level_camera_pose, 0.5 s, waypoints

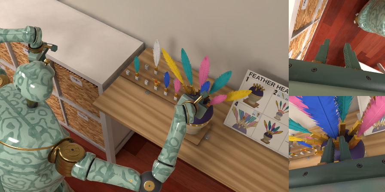R 233 1274 971, 40 54 74, 81 17 -56, 13. L -498 1381 1258, 0 100 0, -30 0 -95, 34. Base. Camera 1546, 0 79 61, 100 0 0
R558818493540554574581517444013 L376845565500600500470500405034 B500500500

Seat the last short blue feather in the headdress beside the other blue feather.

R557818492540554574581517444023
